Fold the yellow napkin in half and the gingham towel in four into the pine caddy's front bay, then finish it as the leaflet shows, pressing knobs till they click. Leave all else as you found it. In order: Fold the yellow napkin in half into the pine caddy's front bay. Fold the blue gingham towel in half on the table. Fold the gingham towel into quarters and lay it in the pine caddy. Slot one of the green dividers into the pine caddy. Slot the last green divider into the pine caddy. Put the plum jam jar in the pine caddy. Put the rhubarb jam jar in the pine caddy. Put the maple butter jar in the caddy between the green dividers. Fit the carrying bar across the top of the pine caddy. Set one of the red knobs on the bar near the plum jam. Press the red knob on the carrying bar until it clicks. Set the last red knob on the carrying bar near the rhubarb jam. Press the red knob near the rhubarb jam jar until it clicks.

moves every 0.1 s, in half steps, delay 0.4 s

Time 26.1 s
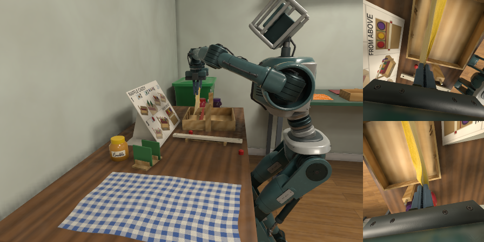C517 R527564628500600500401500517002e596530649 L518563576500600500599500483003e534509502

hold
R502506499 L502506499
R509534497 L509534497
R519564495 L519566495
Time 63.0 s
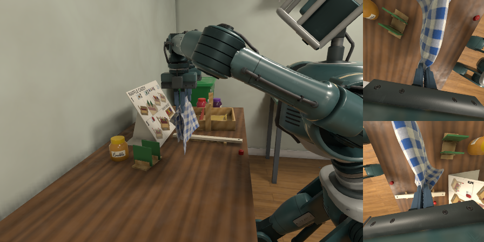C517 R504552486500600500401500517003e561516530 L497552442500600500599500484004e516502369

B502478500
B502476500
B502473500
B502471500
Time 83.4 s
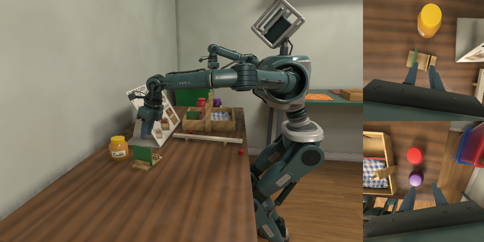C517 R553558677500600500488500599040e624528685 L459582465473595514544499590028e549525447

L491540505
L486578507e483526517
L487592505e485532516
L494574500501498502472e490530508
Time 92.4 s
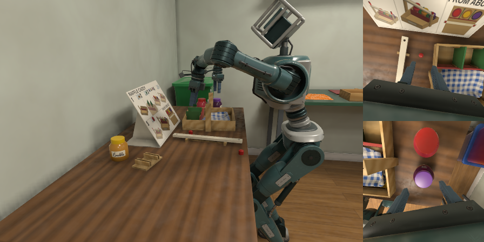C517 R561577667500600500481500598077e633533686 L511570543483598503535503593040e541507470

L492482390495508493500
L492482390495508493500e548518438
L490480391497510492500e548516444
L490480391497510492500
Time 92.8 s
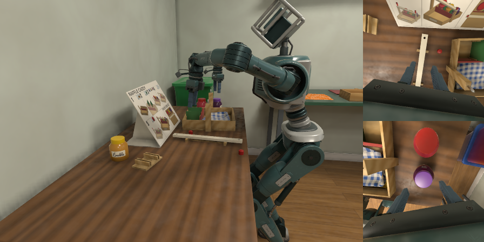C517 R561577667500600500481500598077e633533686 L509567523488599503541503591040e549511452

L492482390497508492500
L492482390497508492500
L492482395498508494500
L492482401496508495500
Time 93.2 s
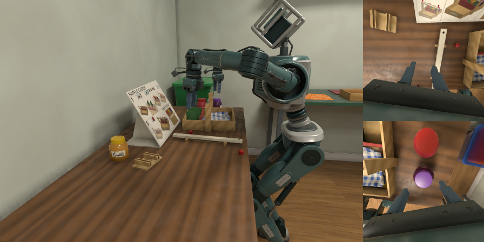C517 R561577667500600500481500598077e633533686 L507562497494600502548502588040e559515439

L493486428497506497500
L496494465
hold
hold
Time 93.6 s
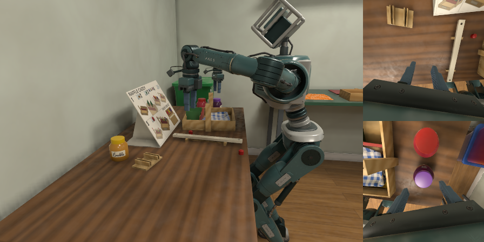C517 R561577667500600500481500598077e633533686 L505559477498600501553500585040e566521433

hold
hold
R498536501
R498568501
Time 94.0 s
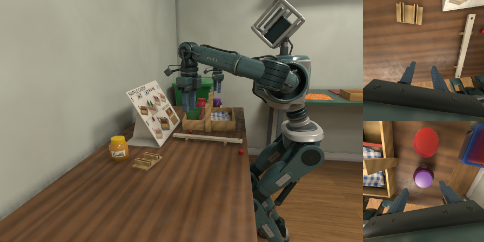C517 R561577667500600500481500598077e633533686 L505558470499600500554500584040e567521432

R498576501
R500560500500500500460
R500536500500500500460
R500514500500500500460
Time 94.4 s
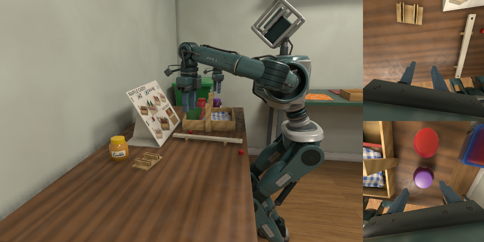C517 R561582667500600500481500598077e633534686 L505558470499600500554501584040e567521432

R500502500500500500460
R500500500500500500460
R500500500500500500490
R500500500500500500490
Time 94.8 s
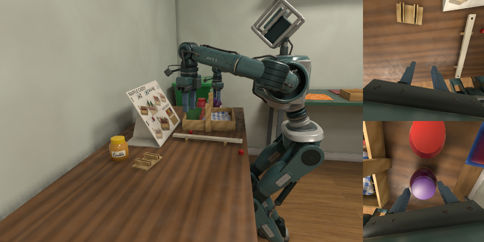C517 R561593667500600500481500598057e633536686 L505558470499600500554501584040e567521432

R500500500500500500490
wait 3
R497464497500498500500
R491428493
R484402485501496502500 L502500499
R479396478501496502500e464472496
R477396477501496502500e460466495 Le503492501
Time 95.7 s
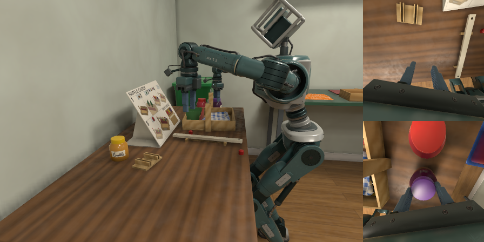C517 R561592667501600500481500598056e633536686 L505558470499600500554501584040e567521432

R476396475500496500500e452464492
R475400473500494500500e452466490
R469402469500494500500e446462486
R466406465501494502500e444454480
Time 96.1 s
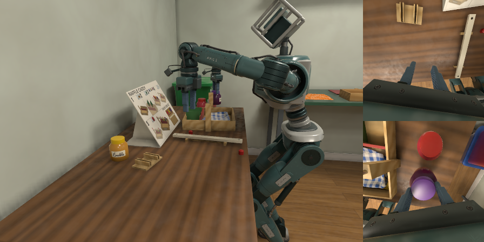C517 R557573664500600500479500598056e626530685 L505558471499600500554501584040e568521432

R460412459501494502500e446440473
R450426450498494501500e447432466
R442446440500494500500e446428458
R436486436e445450458
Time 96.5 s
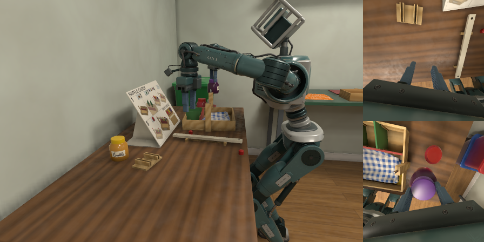C517 R551552658501600500475500597056e615522682 L505558471499600500554501584040e568520432

R434522436501496502500e440480464
R439554443498494501500e443506472
R446570450e449516476
R453580453500496500500e455522480
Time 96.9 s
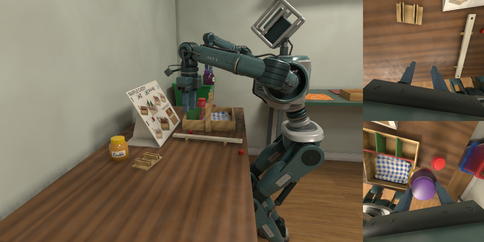C517 R538539645500600500471500596056e603509674 L505558470499600500554501584040e568520432

R457582456500494500500e455526480
R460582461e459528481
R467574467500496500500e466526483
R481544482
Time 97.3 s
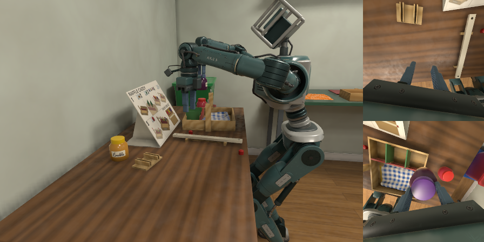C517 R528551635500600500468500595056e592511669 L505558471499600500554501584040e568520432

R495514493
hold
hold
R500532500
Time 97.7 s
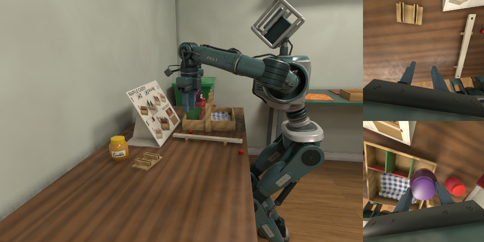C517 R520567628500600500465500594056e585516665 L505558471499600500554501584040e568520432

R500570500
R501592502
R501586502e495532504
R502566499
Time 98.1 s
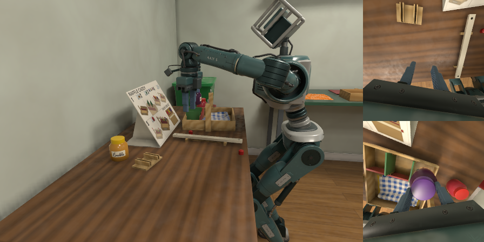C517 R520570627500600500464500593056e585517666 L505558470499600500554501584040e568520432

R501544497
R499520498
R500504500
hold
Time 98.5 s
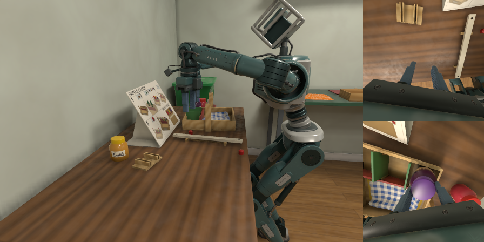C517 R520587628500600500465500593056e584525667 L505558471499600500554501584040e568520432

hold
R500506500500500500511
hold
hold
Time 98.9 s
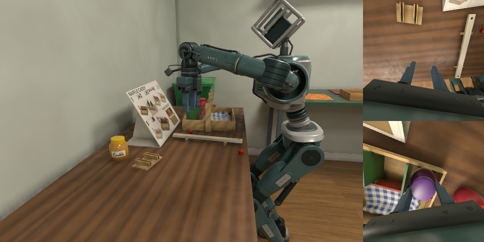C517 R520591627500600500464500593056e583526667 L505558470499600500554501584040e568520432

hold
R503480503
R505444507
R510432528500500500510
R521448563e542478527
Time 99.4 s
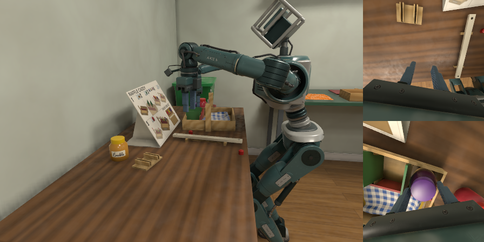C517 R520592627500600500464500593067e583526667 L505558471499600500554501584040e568520432

R530474594
R533486603
R534492605
R536492604
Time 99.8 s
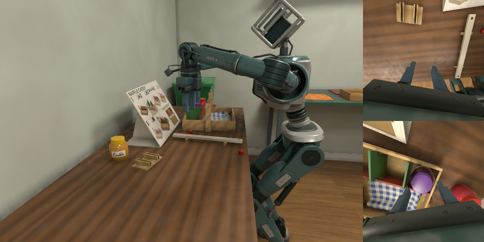C517 R522581634500600500464500593077e588522670 L505558470499600500554501584040e568520432

R534494600e556504526
R532494595
R521494571
R510498535
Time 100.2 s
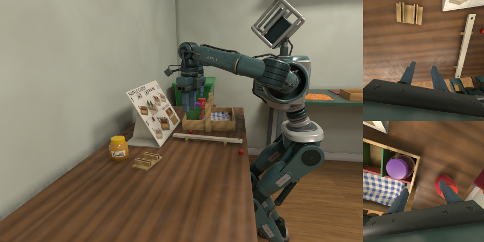C517 R530578655500600500464500593077e601524678 L505558470499600500554501584040e568520432

R503500508
hold
hold
R498536501
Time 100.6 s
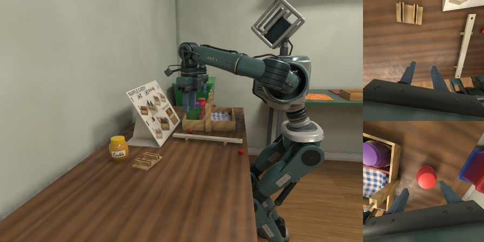C517 R534577670500600499464501593077e609525681 L505558471499600500554501584040e568520432

R496570501
R497578503
R499560503501500502460
R500536500501500502460
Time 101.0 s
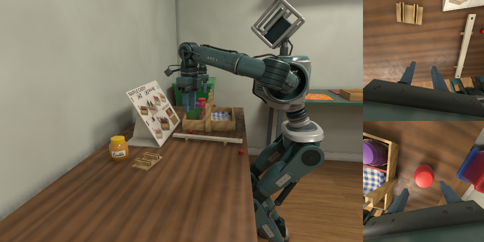C517 R534579670500600500464500593077e609525681 L505558470499600500554501584040e568520432

R499514498500500500460
R497502499500500500460
R498500501500500500460
R500500500500500500490
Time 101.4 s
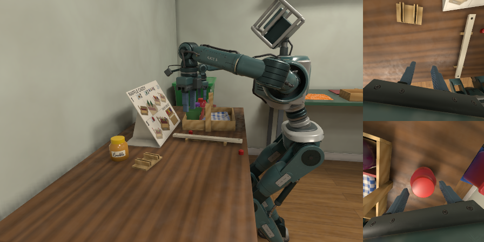C517 R534592670500600500464500593070e608530681 L505558471499600500554501584040e568520432

R500500500500500500490
R500500500500500500490
hold
hold
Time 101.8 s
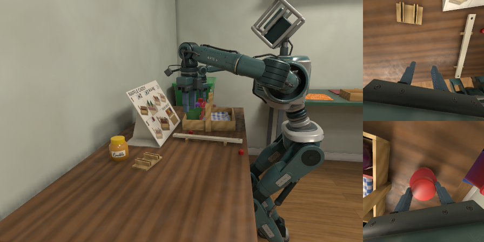C517 R534593670500600500464500593057e608530681 L505558470499600500554501584040e568520432

R496466489e497482497
R493430475e494468494
R487408454
R488408438
R484412427
R484418425
R481426418
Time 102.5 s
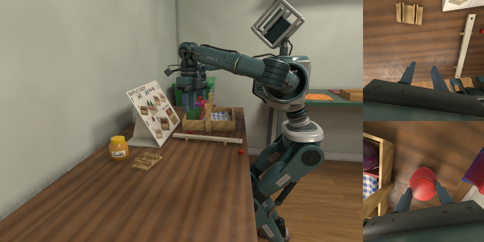C517 R533582665500600500465500593057e606525680 L505558471499600500554501584040e568520432

R479434414e458460466
R479446408e454462461
R479456401e453466458
R478472397e447476453
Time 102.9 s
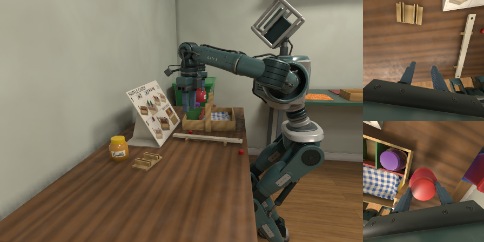C517 R530567652500600500465500594057e599519676 L505558471499600500554501584040e568520432

R475484396e446482450
R476500394e444488446
R476510394e447490442
R477518396e448494438
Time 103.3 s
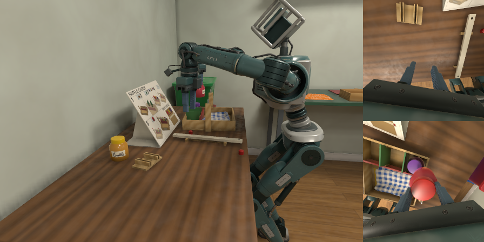C517 R524556630500600500465499594057e589512667 L505558471499600500554501584040e568520432

R476524398e449502435
R476528398497500499500e448510432
R477532400e453510430
R479534406e457512428
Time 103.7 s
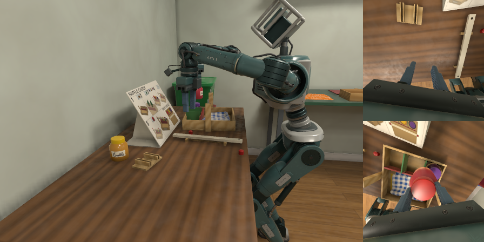C517 R520558610500600501465499594057e577510654 L505558471499600500554501584040e568520432

R481532418e466512436
R489518451
R498504482
hold
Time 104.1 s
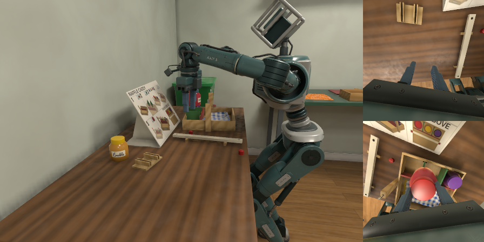C517 R514565589500600500465500594057e567512640 L505558471499600500554501584040e568520432

hold
R497532503
R493566505
R496588506
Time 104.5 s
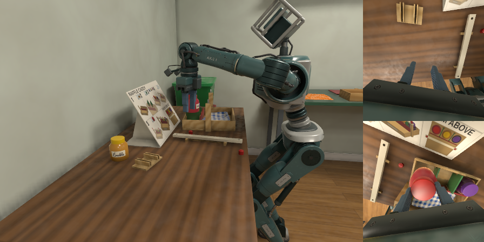C517 R512568580500600500465500594057e564513634 L505558471499600500554501584040e568520432

R499582503e493536505
R500566500e494528500
R500542500e495518498
R500520500
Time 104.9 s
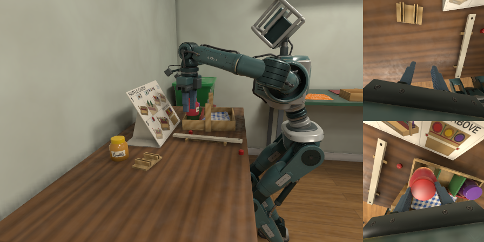C517 R511580581500600500465500593057e563519635 L505558471499600500554501584040e568520432

hold
hold
hold
R500500500500500500511
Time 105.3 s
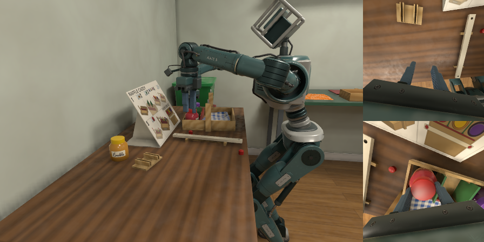C517 R511591581500600500465500594057e562524635 L505558471499600500554501584040e568520432

hold
hold
hold
R503480503 L480504503501496504538
